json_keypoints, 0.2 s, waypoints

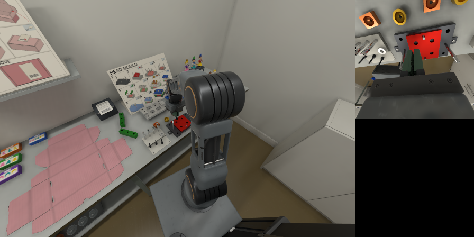R 443 -72 101, 0 0 -100, 23 -97 0, 3. Base. Head -27 49. Camera 10 131 611, 58 -30 -76, -45 -89 0
{"arm": {"points": [442.8, -72.5, 221.3, 439.9, -60.9, 101.3, 445.3, -83.6, 101.2]}, "base": [0.0, 0.0, 0.000], "head": [-0.468, 0.858]}

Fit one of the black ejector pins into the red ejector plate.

{"arm": {"points": [449.6, -72.7, 198.2, 447.8, -62.8, 78.2, 452.5, -82.5, 78.2]}}
